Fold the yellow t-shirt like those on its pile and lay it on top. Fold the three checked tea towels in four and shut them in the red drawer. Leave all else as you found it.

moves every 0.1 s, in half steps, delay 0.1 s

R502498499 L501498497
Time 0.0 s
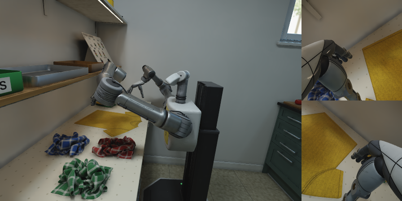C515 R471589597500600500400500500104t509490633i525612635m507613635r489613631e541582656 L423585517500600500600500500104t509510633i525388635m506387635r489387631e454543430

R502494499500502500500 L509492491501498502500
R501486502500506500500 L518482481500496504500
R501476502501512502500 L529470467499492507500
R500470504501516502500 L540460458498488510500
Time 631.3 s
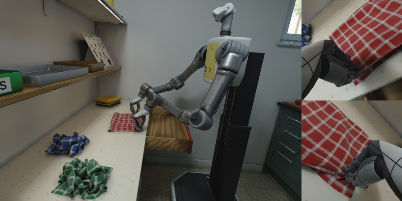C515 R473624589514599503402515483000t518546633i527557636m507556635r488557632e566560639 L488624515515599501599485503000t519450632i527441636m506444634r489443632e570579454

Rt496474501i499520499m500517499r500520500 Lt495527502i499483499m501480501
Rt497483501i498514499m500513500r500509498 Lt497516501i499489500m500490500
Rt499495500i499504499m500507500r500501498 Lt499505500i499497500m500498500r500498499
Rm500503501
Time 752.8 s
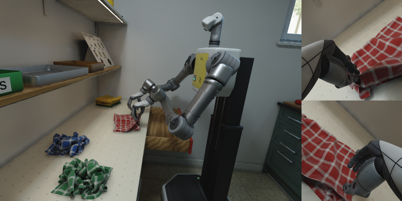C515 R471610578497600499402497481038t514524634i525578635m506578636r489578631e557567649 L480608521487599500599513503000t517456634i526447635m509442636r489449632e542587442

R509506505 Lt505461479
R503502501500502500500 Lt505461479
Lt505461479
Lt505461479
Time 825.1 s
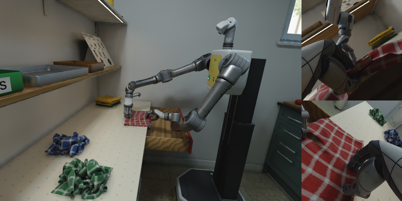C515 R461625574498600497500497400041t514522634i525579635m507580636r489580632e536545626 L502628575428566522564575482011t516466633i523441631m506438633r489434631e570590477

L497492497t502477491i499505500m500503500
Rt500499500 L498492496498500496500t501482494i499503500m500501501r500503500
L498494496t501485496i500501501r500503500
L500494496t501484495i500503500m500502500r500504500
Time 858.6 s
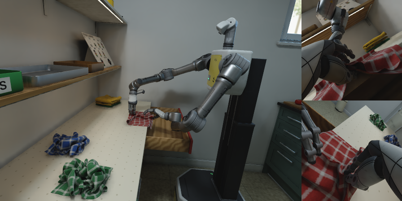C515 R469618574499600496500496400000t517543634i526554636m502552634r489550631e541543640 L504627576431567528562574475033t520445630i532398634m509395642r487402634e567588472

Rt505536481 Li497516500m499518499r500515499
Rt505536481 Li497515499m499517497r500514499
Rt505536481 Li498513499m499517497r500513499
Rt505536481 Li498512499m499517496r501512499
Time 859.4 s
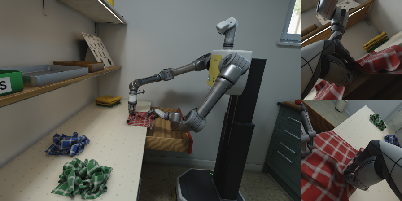C515 R469618574499600496500496400000t517543634i526554636m502552634r489550631e541543640 L504627576431567528562574475000t519448631i526431634m506434637r489438632e567588472

Rt505536481 Lt501494496i498512496
Rt505536481 Lt502490494i498513496m499513493
Rt505536481 Lt503485492i498513496m500513493
Rt505536481 Lt504481491
Rt505536481 Lt505476489i497514495
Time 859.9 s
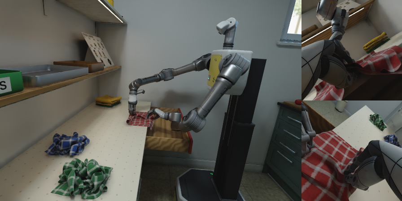C515 R469618574499600496500496400000t517543634i526554636m502552634r489550631e541543640 L504627576431567528562575475000t519450631i526435634m506437636r489440631e567588472

Rt505536481
Rt505536481 Lt505477490m500513493
Rt505536481 Lt503487494
Rt505536481 Lt501493497
Rt505536481 Lt502492496
Rt505536481 Lt502488494
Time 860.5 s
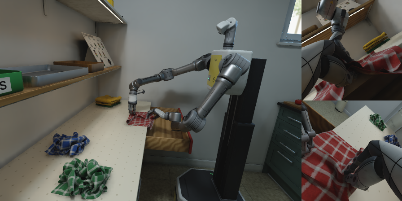C515 R469618574499600496500496400000t517543634i526554636m502552634r489550631e541543640 L504627576431567529562575475000t519450632i526435635m506436636r489440631e567588472

Rt505536481 Lt503485492i498515494
Rt505536481 Lt504481491
Rt505536481 Lt505478489i497515494
Rt505536481 Lt505476489m500513493
Rt505536481
Rt505536481 Lt505477490
Rt505536481 Lt505476489i498515494
Rt505536481 Lt505476488
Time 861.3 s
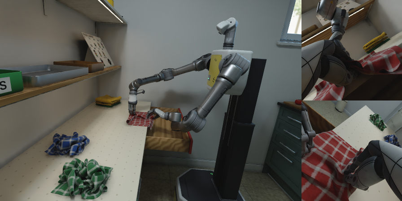C515 R469618574499600496500496400000t517543634i526554636m502552634r489550631e541543640 L504627576431567528562575475000t519448632i526434635m507436636r489440631e567588472

Rt505536481 Lt504483491i497515494
Rt505536481 Lt502493496
Rt505536481 Lt501496497i499507500m499510496
Rt505536481 Lt499504501i498515494m499515492
Rt505536481 Lt501493496i497515494
Rt505536481 Lt503488494i497515494m499515492
Rt505536481 L501504497499500498500t504482491i497515494m499514492
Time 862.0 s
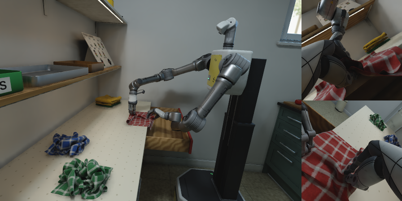C515 R469618574499600496500496400000t517543634i526554636m502552634r489550631e541543640 L504627576431566529562575475000t518452632i526437634m507439635r489440631e567588472

Rt505536481 L501500497t503487495i497515494m499514492
Rt505536481 Lt502491497
Rt505536481 Lt502492498
Rt505536481 Li498515493m499514491
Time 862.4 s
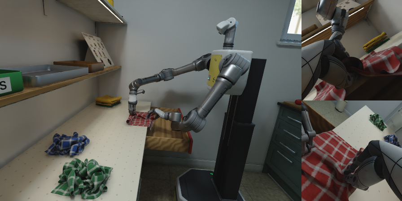C515 R469618574499600496500496400000t517543634i526554636m502552634r489550631e541543640 L504627576431567528562574475000t518454632i524439634m506440634r489440631e567588472

Rt505536481 Lm499514491
Rt505536481 Lt502489496i499513494m499514491
Rt505536481 Li499513494m500514491
Rt505536481
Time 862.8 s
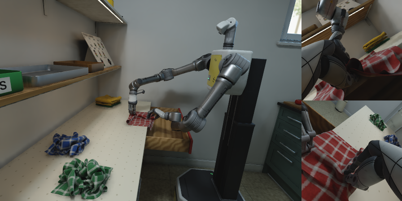C515 R469618574499600496500496400000t517543634i526554636m502552634r489550631e541543640 L504627575431567528562574475000t517457634i524443633m505444631r489440631e567588472

Rt505536481 Li498511494m498513491
Rt505536481 Lm499513491
Rt505536481
Rt505536481 Li498511494m498513491
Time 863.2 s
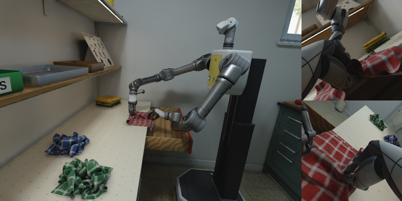C515 R469618574499600496500496400000t517543634i526554636m502552634r489550631e541543640 L504627576431567528562574475000t517459634i525446631m507446630r489440631e567588472

Rt505536481
Rt505536481
Rt505536481 Li497511494m498513491
Rt505536481
R502496499t505536481 L502498499
R500492500t505536481 L501492497m499513491
R497488499t505536481 L501484497499500498500m499513490
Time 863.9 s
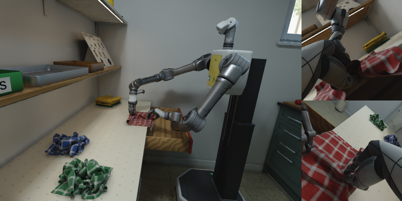C515 R469617574499600496500496400000t517543634i526554636m502552634r489550631e541543640 L504627576432567528562574475000t517460634i523446631m506447629r489440631e567588472

R497484499500502500500t505536481 L501476497m499513490
R496482502t505536481 L502472499499500498500i499510494m500512490
R496480502501502502500t505536481 L502470499498500496500
R496480502t505536481 L500468500i499510494
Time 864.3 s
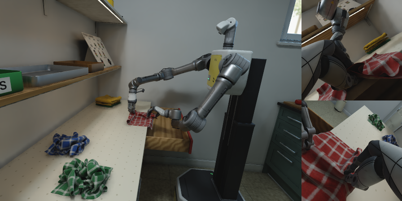C515 R468614574499600496499496400000t517543634i526554636m502552634r489550631e540541640 L504622575433569528564573474000t517461635i523447630m506450627r489440631e567588470

R495480502500502500500t505536481 L500468500499500498500i499510494m500512490
R495480502500502500500t505536481 L500470500499500498500e488492497
R495480502500502500500t505536481 L501470497499500498500e488490497
R496482502500502500500t505536481 L501472497498500496500i500510493e490492498
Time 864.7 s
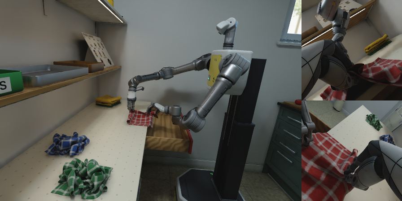C515 R466611575498600497497497400000t517543634i526554636m502552634r489550631e540539641 L503616576434570527565571473000t516462635i522447630m505451626r489440631e566587469

R496484502t505536481 L502472499m500511490
R498486501t505536481 L502478499i499511493
R500490500t505536481 L502484499i496510493
R500494500501502502500t505536481 L502490499m500511490
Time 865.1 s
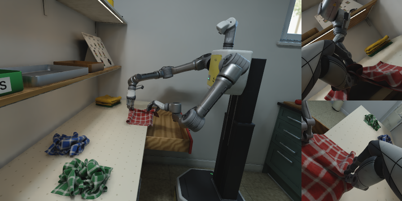C515 R465608575498600497497496400000t517543634i526554636m503552634r489550631e539538641 L503611575435572527566570473000t516462635i526450628m505451625r489440631e564586468

Rt505536481
R502498499500500500500t505536481 Li495509493
Rt505536481
Rt505536481 Lm500511490
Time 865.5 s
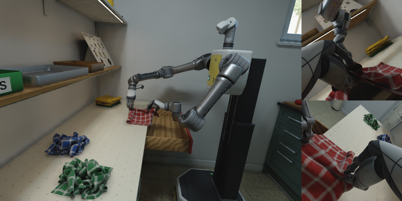C515 R465608576498600497496497400000t517543634i526554636m503552634r489550631e539537642 L503610575435571527566570473000t516462635i525450627m505451625r489440631e564586468

Rt505536481 Li497511492
Rt505536481 L504498498499500498500
Rt505536481 Lm500511490
Rt505536481
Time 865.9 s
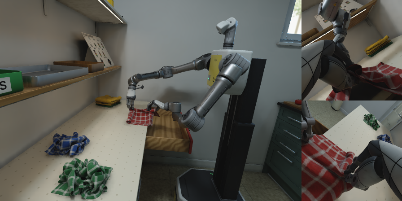C515 R465608576498600497496496400000t517543634i526554636m503552634r489550631e539537642 L503610575436572527566569472000t516462635i523450627m505452624r489440631e564586468

Rt505536481
Rt505536481
Rt505536481
Rt505536481
Rt505536481
Rt505536481
Rt505536481
Rt505536481
Rt505536481
Rt505536481
Rt505536481
Rt505536481
Rt505536481
Rt505536481
Rt505536481
Rt505536481
Rt505536481
Rt505536481
Rt505536481
Rt505536481
Rt505536481
Rt505536481
Rt505536481
Rt505536481
Rt505536481
Rt505536481
Rt505536481
Rt505536481
Rt505536481
R501496497t505536481 L504496498
R501490497t505536481 L504488498
R499480498t505536481 L504480498499500498500
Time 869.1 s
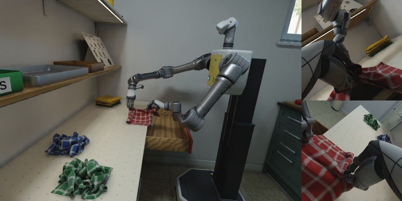C515 R465607576498600497496496400000t517543634i526554636m503552634r489550631e539537642 L503610575436572526567569472000t516462635i523450627m505452623r489440631e564586468

R498472501501502502500t505536481 L501472497498502496500
R496466502t505536481 L501464497498502496500e481486493
R495460502t505536481 L500458496498504495500
R492458501500502500500t505536481 L498456495498504495500
